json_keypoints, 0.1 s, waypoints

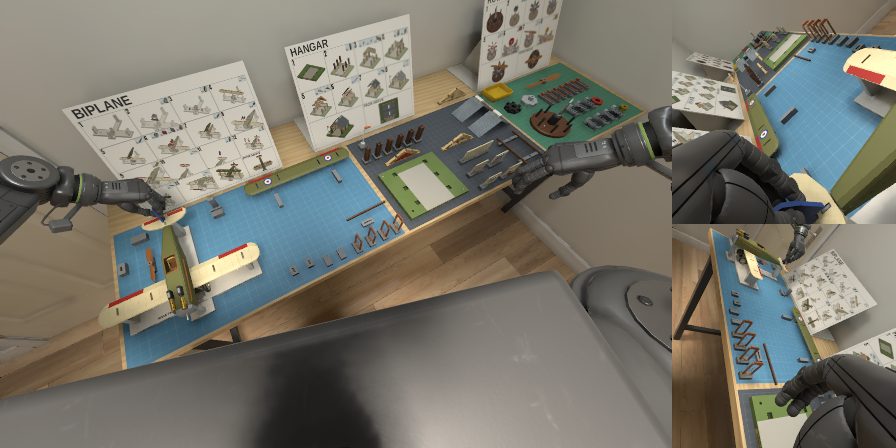R 301 -449 1045, 0 0 -100, 50 87 -1, 50, tips 13 8 104, 20 70 105, 5 70 105, -8 34 55, -18 33 50. L 506 345 917, 3 -6 -100, -25 97 -6, 0, tips 13 -32 104, 20 -43 105, 5 -43 105, -8 -36 47, -18 -35 43. Base. Head -12 62. Camera 115 -14 1425, 46 -10 -88, -22 -98 0
{"right": {"points": [301.7, -448.7, 1165.3, 283.6, -479.3, 1045.5, 318.6, -418.8, 1045.1], "thumb": [12.5, 7.8, 104.2], "index": [19.7, 70.1, 105.3], "middle": [4.9, 70.4, 104.9], "ring": [-8.0, 33.8, 55.5], "little": [-18.0, 32.9, 49.9]}, "left": {"points": [502.6, 352.1, 1037.2, 503.3, 354.7, 916.8, 508.4, 335.4, 918.1], "thumb": [12.7, -32.2, 104.0], "index": [20.4, -43.4, 105.3], "middle": [5.5, -43.5, 105.1], "ring": [-8.2, -36.1, 47.5], "little": [-18.4, -35.0, 43.2]}, "base": [0.0, 0.0, 0.000], "head": [-0.217, 1.078]}

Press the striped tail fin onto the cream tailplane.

{"right": {"points": [301.0, -448.1, 1165.5, 283.4, -478.9, 1045.6, 318.8, -418.2, 1045.4], "thumb": [12.5, 7.9, 104.2], "index": [19.4, 70.6, 105.3], "middle": [5.9, 70.5, 104.9], "ring": [-8.0, 33.8, 54.7], "little": [-17.9, 32.9, 50.0]}, "left": {"points": [502.9, 352.0, 1036.7, 503.4, 354.7, 916.3, 508.4, 335.4, 917.5], "thumb": [18.7, -70.2, 79.0], "index": [14.4, -23.4, 93.3], "middle": [3.5, -23.5, 91.1], "ring": [-8.5, -34.8, 47.8], "little": [-18.3, -34.2, 44.0]}, "base": [0.1, -0.2, -0.001]}
